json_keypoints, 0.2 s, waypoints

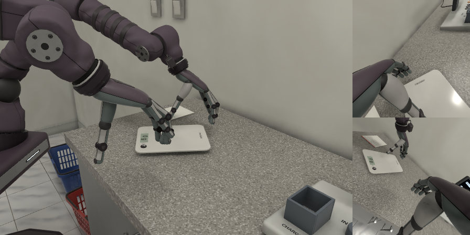R 633 -173 1018, 8 -4 -100, 72 69 3, 114, tips 15 -24 137, 21 110 141, 4 109 141, -13 110 136, -28 111 118. L 722 158 941, -9 -20 -97, -96 -23 14, 114, tips 15 24 137, 21 -109 141, 4 -109 141, -13 -110 136, -28 -111 118. Camera 793 -641 1292, -13 91 -40, 99 14 -1
{"right": {"points": [623.2, -167.7, 1137.8, 584.7, -219.4, 1016.3, 681.4, -126.4, 1020.2], "thumb": [15.1, -24.5, 137.4], "index": [21.2, 109.8, 140.5], "middle": [4.0, 109.5, 140.5], "ring": [-12.5, 110.0, 135.9], "little": [-28.1, 111.1, 118.1]}, "left": {"points": [733.4, 182.6, 1058.3, 657.5, 142.9, 950.8, 786.7, 173.9, 931.9], "thumb": [15.1, 24.4, 137.4], "index": [21.1, -109.4, 140.6], "middle": [4.0, -109.3, 140.5], "ring": [-12.5, -110.0, 135.9], "little": [-28.0, -111.1, 118.1]}}

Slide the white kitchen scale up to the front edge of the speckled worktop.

{"right": {"points": [623.2, -167.3, 1137.5, 584.7, -219.1, 1016.1, 681.4, -126.1, 1019.9], "thumb": [15.1, -24.4, 137.4], "index": [21.1, 109.6, 140.6]}, "left": {"points": [731.6, 186.3, 1030.6, 655.9, 146.5, 922.9, 785.1, 177.8, 904.3]}}
